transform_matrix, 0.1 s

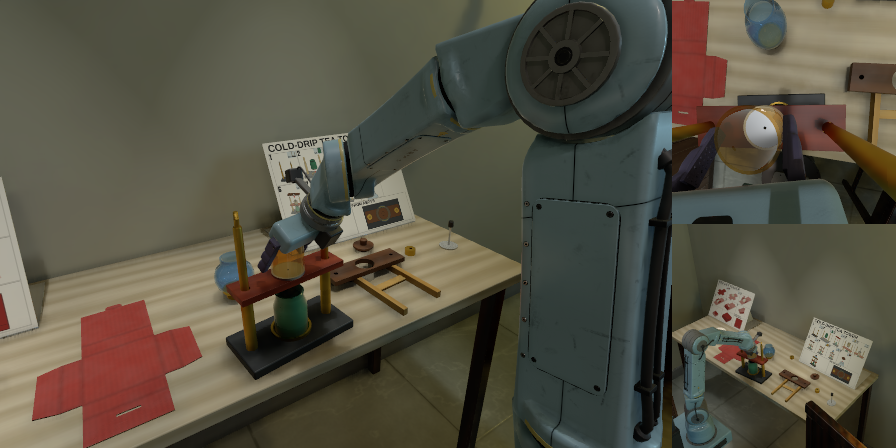R 525 27 172, 55 16 -82, 29 -96 0, 71. Camera -17 282 477, 78 -48 -40, -52 -85 -1
matrix: 0.785 0.293 0.545 0.525 0.243 -0.956 0.164 0.027 0.569 0.004 -0.822 0.172; gripper: 0.071

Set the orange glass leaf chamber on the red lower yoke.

matrix: 0.785 0.294 0.545 0.522 0.244 -0.956 0.163 0.026 0.569 0.005 -0.822 0.176
